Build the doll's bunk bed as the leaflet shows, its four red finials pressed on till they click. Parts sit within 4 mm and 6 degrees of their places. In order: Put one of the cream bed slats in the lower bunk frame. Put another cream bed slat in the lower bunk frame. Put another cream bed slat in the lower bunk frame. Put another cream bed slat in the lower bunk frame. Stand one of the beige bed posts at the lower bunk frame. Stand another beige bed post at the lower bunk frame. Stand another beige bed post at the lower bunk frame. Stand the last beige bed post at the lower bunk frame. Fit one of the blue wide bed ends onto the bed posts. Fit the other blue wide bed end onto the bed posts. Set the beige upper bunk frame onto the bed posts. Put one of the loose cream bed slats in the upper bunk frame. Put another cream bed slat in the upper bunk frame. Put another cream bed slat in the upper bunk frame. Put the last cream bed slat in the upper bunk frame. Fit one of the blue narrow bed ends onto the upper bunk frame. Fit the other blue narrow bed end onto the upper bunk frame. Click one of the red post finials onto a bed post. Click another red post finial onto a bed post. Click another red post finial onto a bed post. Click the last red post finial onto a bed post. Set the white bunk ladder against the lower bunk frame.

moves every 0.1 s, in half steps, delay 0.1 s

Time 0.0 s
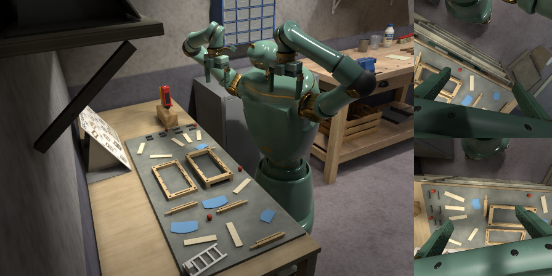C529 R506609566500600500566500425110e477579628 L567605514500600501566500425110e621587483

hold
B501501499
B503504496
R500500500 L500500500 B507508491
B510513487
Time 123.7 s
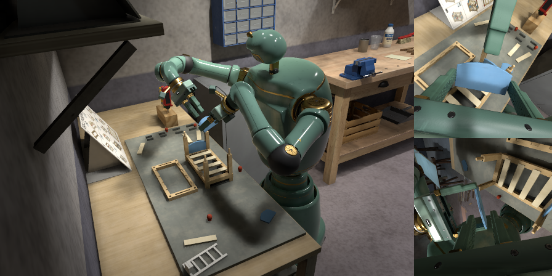C529 R487622520558571459442571541027e467596613 L493632515442570541558500581091e549621430

hold
hold
L500500500
hold
L500500500
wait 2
R508506494
R515514485498500500500
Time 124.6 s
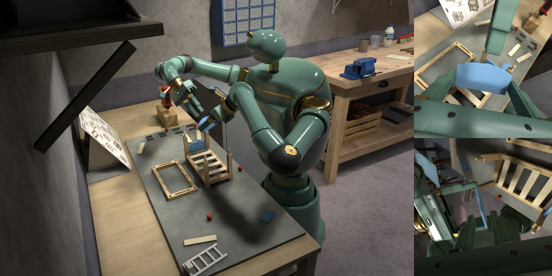C529 R487622520558571459442571541027e467596613 L493632515442570541558500582091e549622430

R519520485
R520520487
R516514491
R510508496
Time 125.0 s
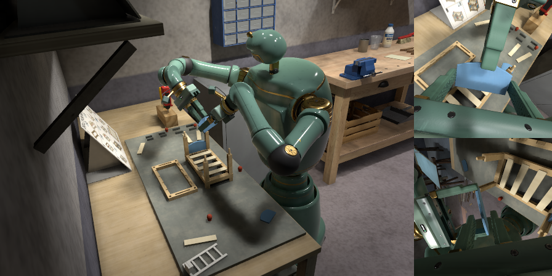C529 R491626517558570459442571540027e467598612 L493632515442570541558500582091e549622430

R506504498
hold
hold
hold
R500500502500500500473
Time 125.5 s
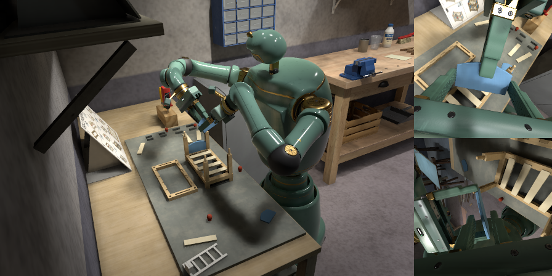C529 R492627516558570459442571540027e466598611 L493632515442570541558500582091e549622430

hold
hold
R502498500
hold
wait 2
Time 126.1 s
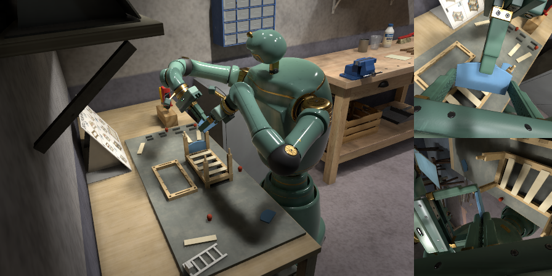C529 R492627516558570459442571540004e466598611 L493632515442570541558500582091e549622430

L502500500500500500517
hold
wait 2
L502498500
L508490496
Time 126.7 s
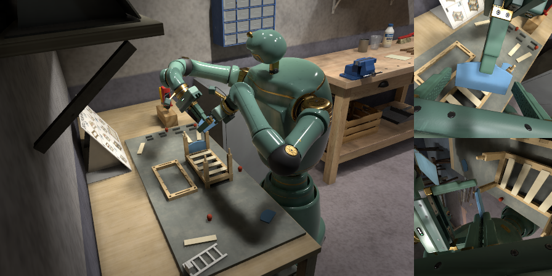C529 R492627516558570459442571540004e466598611 L493632515442570541558500582108e549622430

R500498502 L516482489498500500500
R494492504 L527476475496500498500
R490486504504502502500 L534474459496500494500
R496494492514506507500 L537492431489500484500
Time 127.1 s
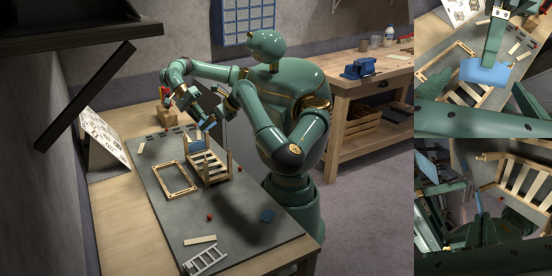C529 R491627517558570459442571540004e466598611 L496629512442571540558501582108e552619428

R505506476527514517500e514448457 L537512409483502477500
R518524455537522527500e525432427 L534524395479502471500e563488474
R528536441543528532500 L534528391477500469500e559486478
R532542435545534536500 L534532387477498467500
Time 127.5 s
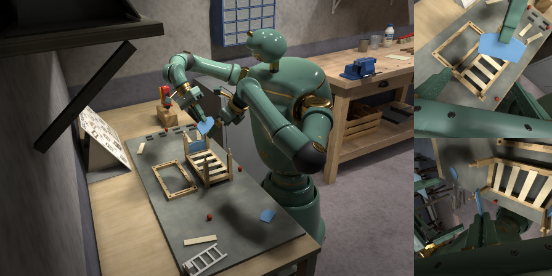C529 R492628512545583468440555558004e470588602 L504630493454583532558501581108e566616422

R532538437541536538500 L536530387477498469500
R532538441538536541500 L538528387477500467500
R528538447531532537500 L536528387477500467500
R519530463519522525500 L534528389477500469500
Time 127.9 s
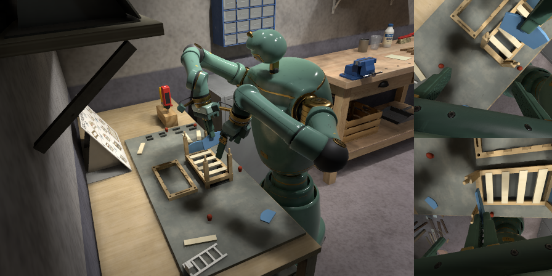C529 R499638498514599491450515585004e483576575 L511637468476596517558500581108e578612419

R509522480509512514500 L532524395477500471500
R504510494504504506500 L525516421481500477500
L518512445487498484500
L509506472492498492500
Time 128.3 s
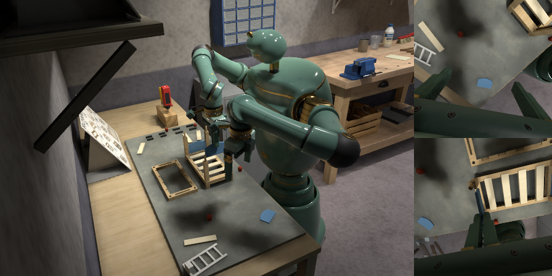C529 R501643492500600500458500591004e492575563 L518642447496600503558500581108e584608418

L504502492496500496500
hold
hold
R502502496500500498500
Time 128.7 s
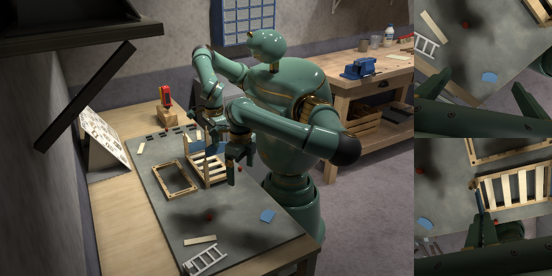C529 R501643492500600500458500591004e492575563 L519643443500600500558500581108e584607418

R504502490502502496500
R504502488502502496500
R506504490502500496500
R504502496
